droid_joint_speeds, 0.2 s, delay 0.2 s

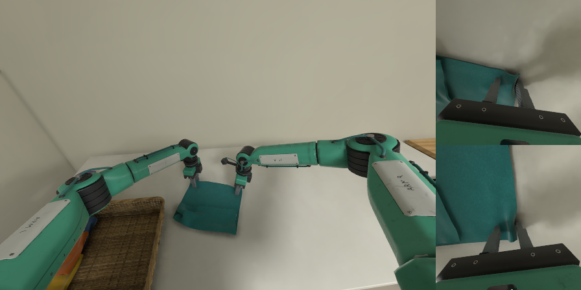R joints 88 31 -114 87 -85 60 -19, 627 -147 14, -2 12 -99, 95 -30 -5, 34. L joints 72 15 -84 62 80 -82 -61, 691 58 14, -8 -8 -99, 95 -31 -5, 33. Torso joints 639. Base. Head -5 36. Camera 143 -8 646, 80 -7 -59, -9 -100 0

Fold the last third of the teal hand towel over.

[0.01, 0.03, -0.01, 0.10, -0.05, -0.02, 0.09, 0.83, -0.01, 0.06, 0.00, 0.14, -0.02, 0.00, 0.07, 0.83, 0.000, 0.000, 0.000, 0.00, 0.00, 0.00]
